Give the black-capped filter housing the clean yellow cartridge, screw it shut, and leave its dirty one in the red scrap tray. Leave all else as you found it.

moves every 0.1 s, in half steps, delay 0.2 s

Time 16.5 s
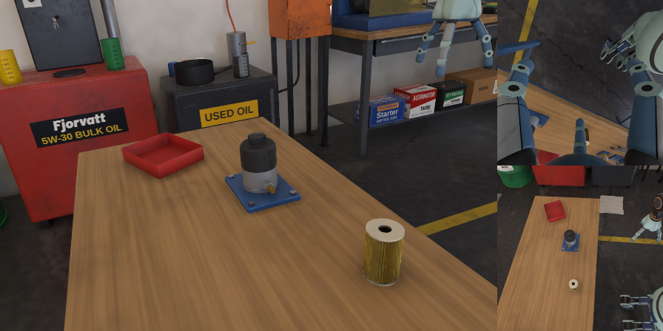C526 R607551471500600500541500409142t500418647i571541647m429541647e664476408

hold
B502499500
B505496500
B511491500
B517486500
B522482500
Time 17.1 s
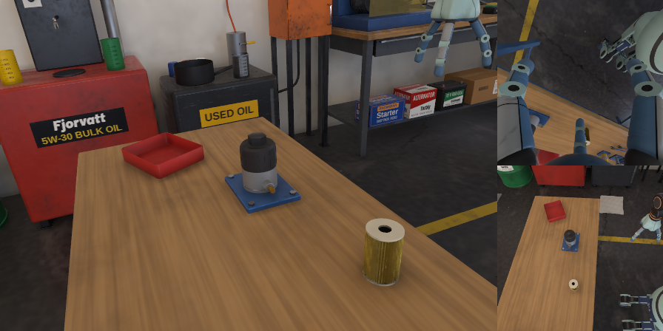C526 R605551471500600500541500409142t500418647i571541647m429541647e663476408

B527478500
B532474500
B536470500
B538468500
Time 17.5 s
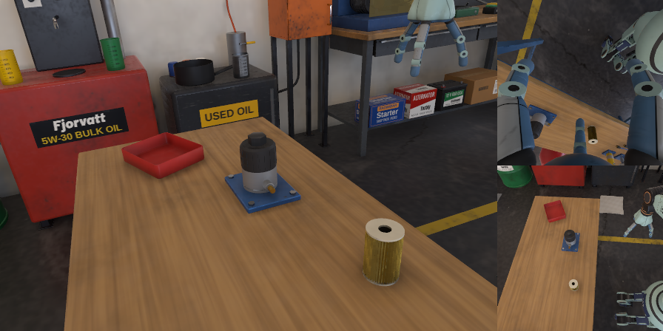C526 R592551475500600500541500409142t500418647i571541647m429541647e652475411

B541466500
B544464500
B545464500
B546462500
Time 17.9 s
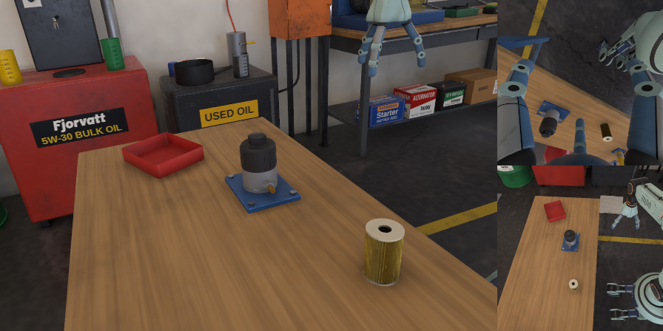C526 R571551481500600500541500409142t500418647i571541647m429541647e631475416

B546462500
B545463500
B544464500
B542465500
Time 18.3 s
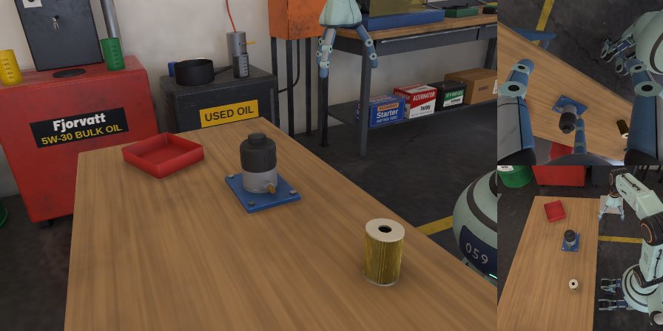C526 R545551487500600500541500409142t500418647i571541647m429541647e606475423

B539468500
B536471500
B533473500
B529476500
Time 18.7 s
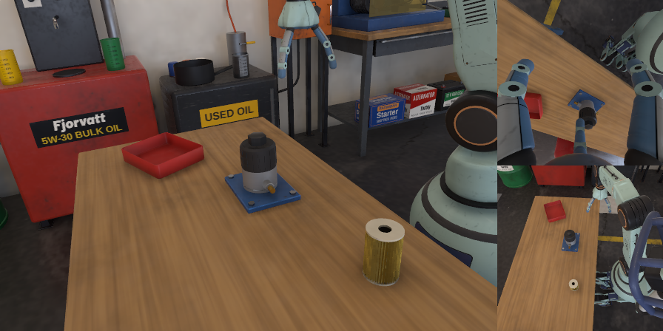C526 R523551493500600499541499409142t500418647i571541647m429541647e583476429

B524480500
B518485500
B513489500
B508494500
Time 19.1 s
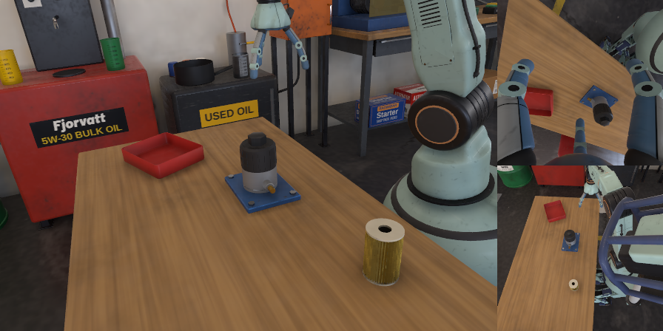C526 R508551497500600499541499409142t500418647i571541647m429541647e567476433

hold
hold
hold
hold
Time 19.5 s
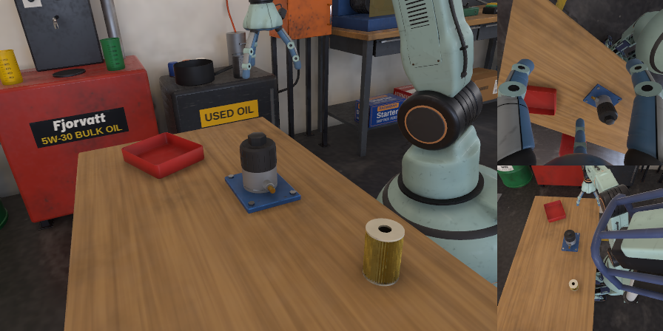C526 R504551498500600500541499409142t500418647i571541647m429541647e562476435

hold
hold
hold
R497502480500548500500t500508500i493496500m507496500
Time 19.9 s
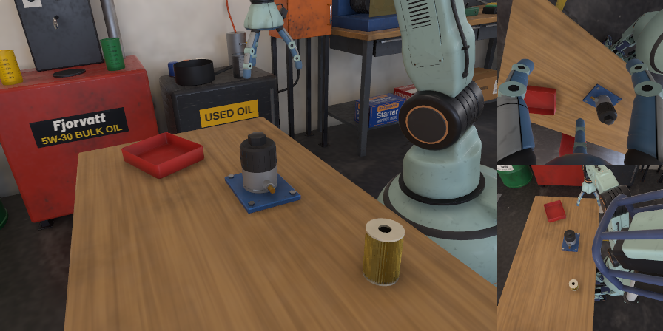C526 R505551498500600500541500409142t500418647i571541647m429541647e562476435

R492506460500596500500t500512500i490494500m510494500
R491508442500612500500t500511500i490494500m510494500
R488510429500616500500t500509499i491495499m509495499
R485512418498616501500t500506500i491495500m509495500
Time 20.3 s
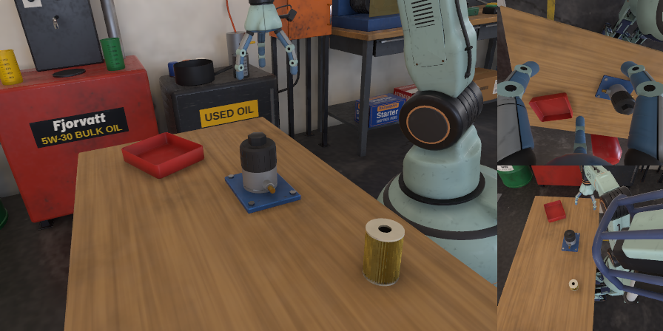C526 R504552490500600500486500401125t500429647i561535647m439535647e565475431

R484512414500616503500t500505500i490495500m510495500
R485512411498614501500t500505500i496498500m504498500
R484512409498616501500t500507500i496498500m504498500
R483514412498614501500t500501500i497498500m503498500
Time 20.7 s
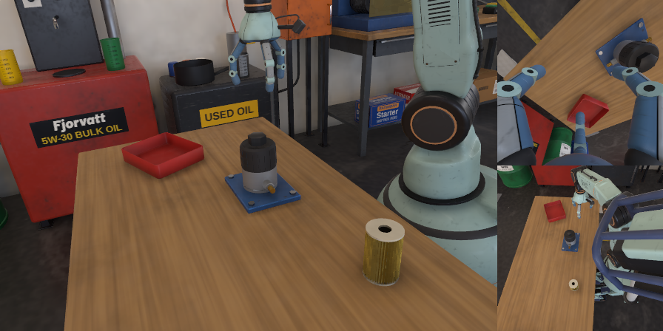C526 R501555474500600501421500439107t500435647i552530647m448530647e570474426

R484514409498618501500t500509501i482489499m518489499
R485518411497616502500t500502500i499499500m501499500
R484524414497614502500t500504500i497498500m503498500
R485538421497616502500t500499499i508505500m492505500
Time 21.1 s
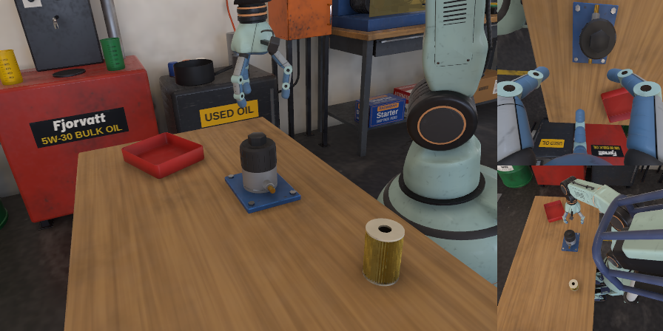C526 R498558455500600502402500520088t500442647i543525647m457525647e576473423

R487554434498618501500
R494570462498616501500
R496580485497616502500
R499572498497614502500
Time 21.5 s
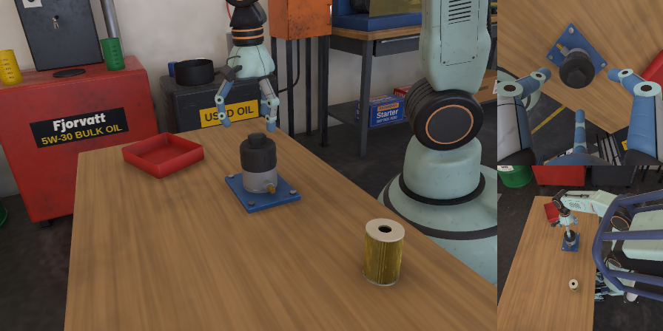C526 R496570439500600502463498593097t500443646i548528647m452528647e574473424

R501556502498614501500
R503540500498616501500
R500526500500610500500
R500514500500568500500
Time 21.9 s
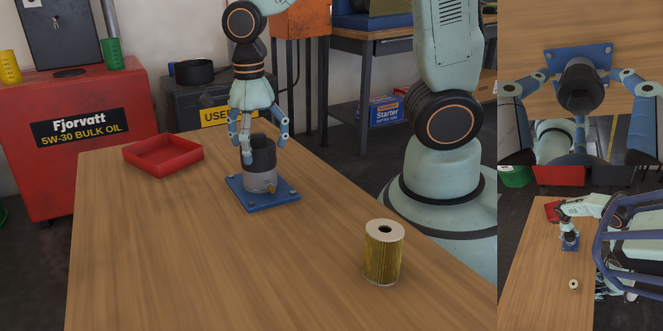C526 R496583438501600500546500589097t500443646i549528647m451529647e568474425

R500504500501522502500
hold
R500498500500500500500
hold
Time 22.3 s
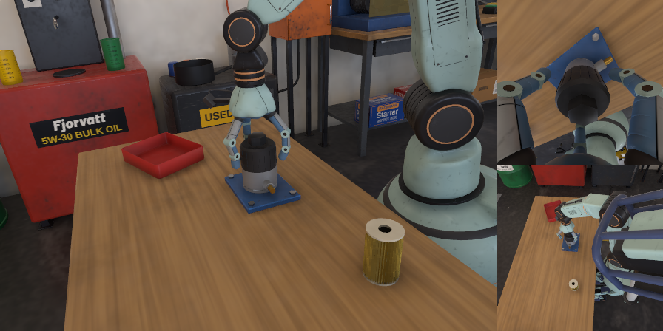C526 R496584438501600501571499571097t500443646i549528647m451529647e567475425

Rt500507500i495497500m505497500
R503500500t500513500i490494500m510494500
R507498502498498501500t500513500i490494500m510494500
R507496502500496503500t500511500i490494500m510494500
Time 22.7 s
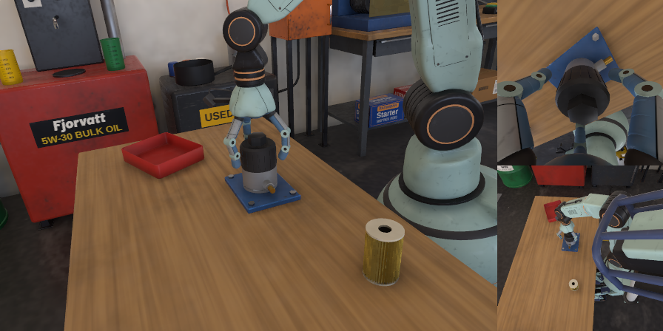C526 R496584438501600500571499571092t500446646i547527647m453527647e567475425

R507498502t500502500i496497500m504497500
R504500502500498500500t500512498i484491496m516491496
R503500500499498498500t500524493i470484489m529484489
R502500499500496500500t500532489i462479483m538479483
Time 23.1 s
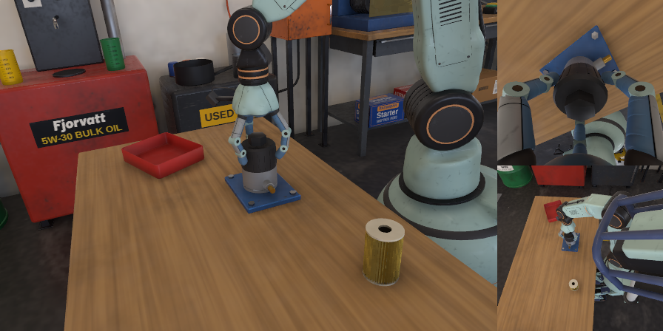C526 R497584439499600500569500572071t500456647i538521647m462521647e569474425

Rm536480484
hold
R501498502499490498500
R501498502500450497500i464478483
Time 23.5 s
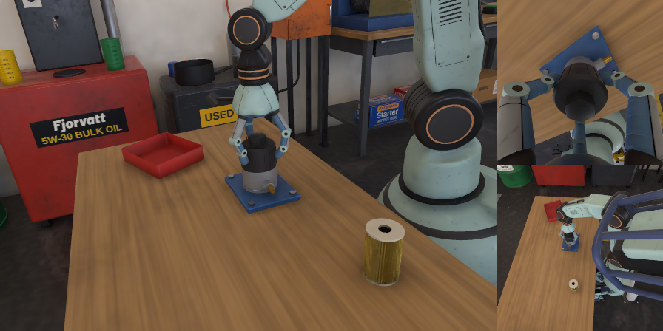C526 R497584439499600500568501573068t500458646i537522646m463520646e569474425

R503498500502408499500
R503498500500390500500i467476484m538483484
R503498500500382500500
R503498500500380500500
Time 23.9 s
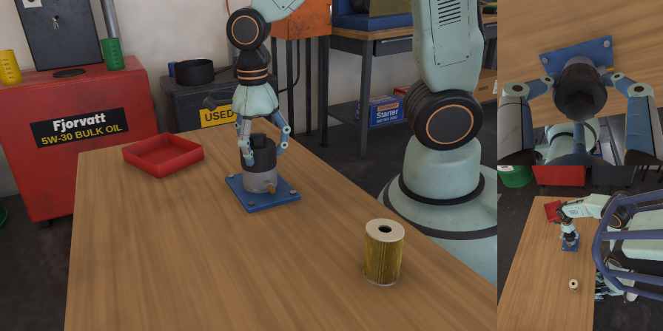C526 R497584439500600500530500595068t500458646i536522646m462519646e569474425

R502498499502380499500
R500498500502382499500
R500498500500384500500
R500498500500384500500
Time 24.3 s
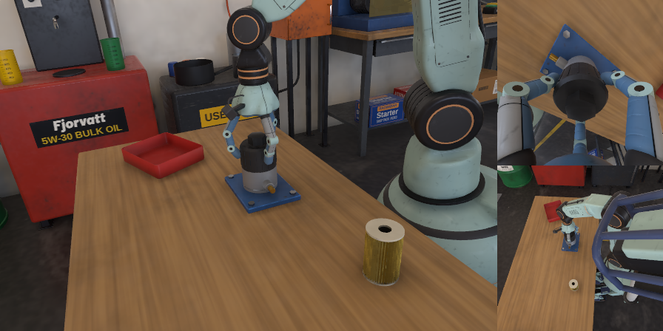C526 R497584439500600500436500577068t500458646i537521646m464521646e569474425

R500498500502384499500
R500498500502382499500
R500498500500384500500m535480484
R502498499500384500500
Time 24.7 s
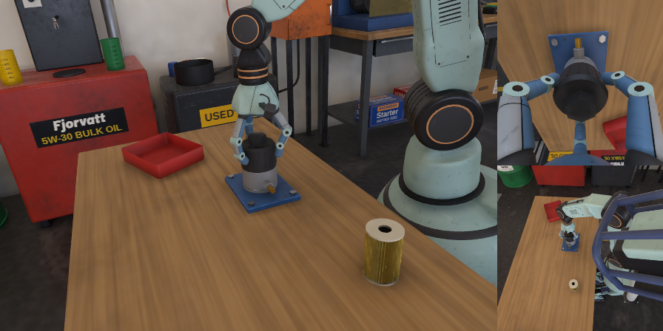C526 R497584439500600500401500511068t500458646i537521646m464521646e569474425

R502498499503384500500
R502498499503382500500
R502498499500384500500
R502498499500384500500
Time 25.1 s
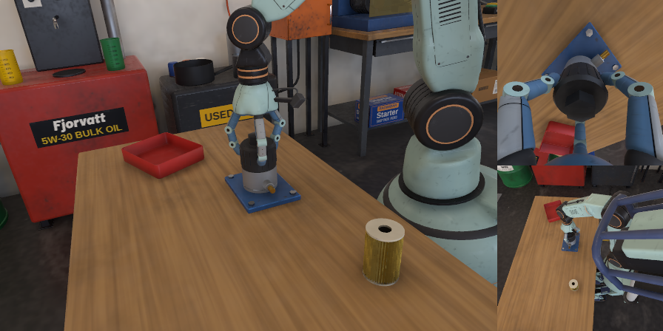C526 R497584439500600500436500423068t500458646i537521646m463521646e569474425

R502498499503386500500
R502498499503384500500
R502498499500382500500
R503498500500386500500
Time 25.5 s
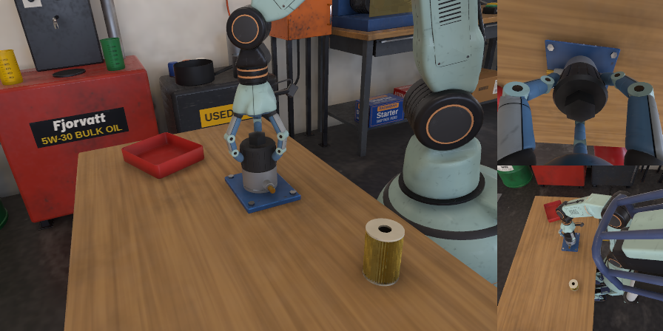C526 R497583439500600500518500402068t500458646i537521646m464521646e569474425

R503498500500396500500
R502498499500436500500i465476483m536480484
R503498500501478502500
R503498500501496502500
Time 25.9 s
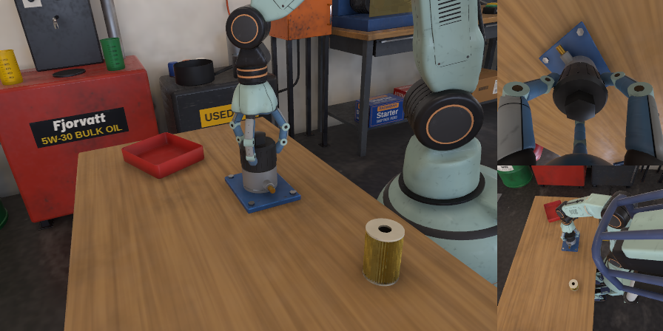C526 R497583439501600500577500437068t500458646i537521646m464521646e569474425

hold
R500500500
hold
hold
hold
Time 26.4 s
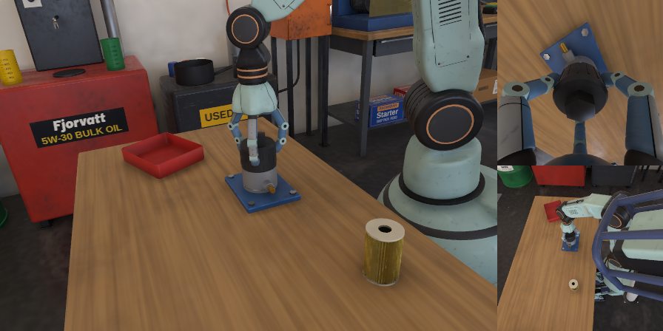C526 R497583439500600500579500438068t500458646i537521646m464521646e569474425

R503498500t500526492i469479487m531482488
R503498500500502500500t500511498i486491497m514492497
R503498500500504500500t500499500i501500500m500501500
Rt500498500i502502500m498502500
R503500500498502501500t500496500i504503500m496502500
R501500502500510500500t500494500i505504500m494504500
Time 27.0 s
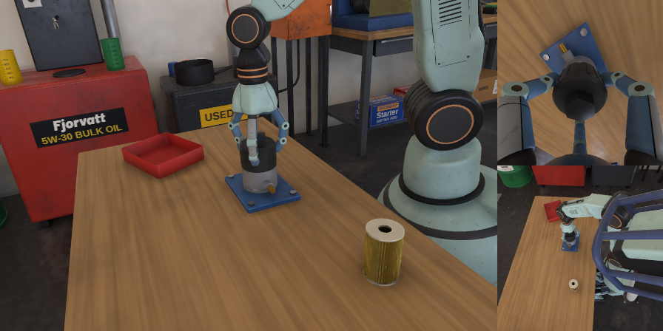C526 R497583439500600500578500437071t500456646i538521646m462521646e569474425

R500500500500550500500t500494500
R499500498500592500500t500497500m497502500
R500500500500610500500
R500500500500618500500t500501500
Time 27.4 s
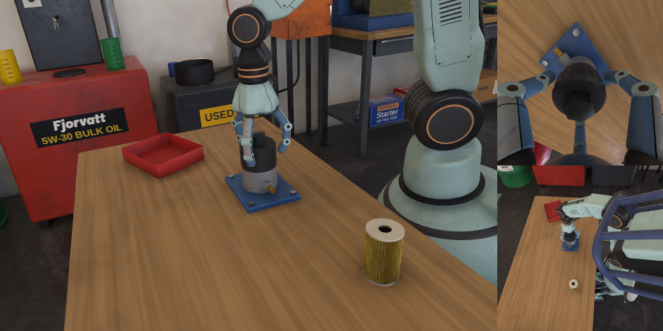C526 R497583439500600500550500414084t500449646i543525646m457525646e569474425

R500500500500618500500
R500500500500618500500
R500500500500620500500
R500500500498618501500
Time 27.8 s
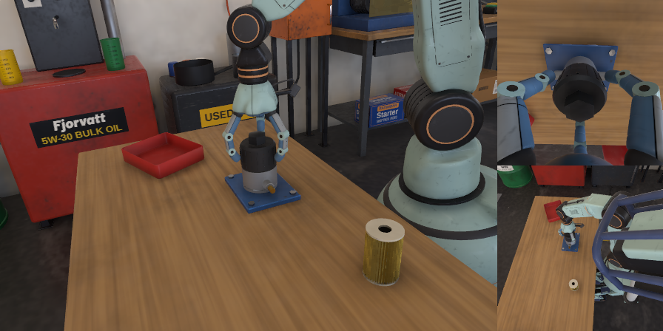C526 R497583439500600500476500403084t500450646i543525646m457525646e569474425

R500500500498618501500
R500500500500618500500
R500500500500618500500
R500500500500620500500
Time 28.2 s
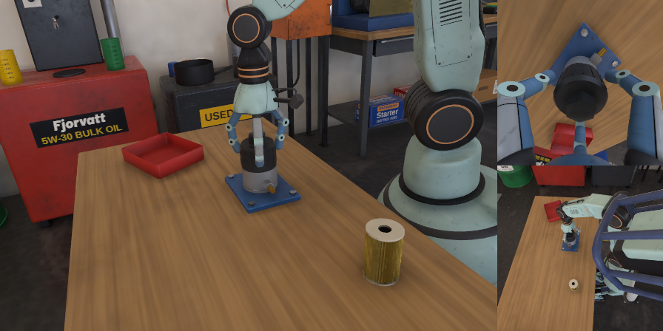C526 R497583439500600500405500468084t500450646i543525646m457525646e569474425

R500500500500618500500
R500500500500618500500
R500500500498620501500
R500500500498620501500
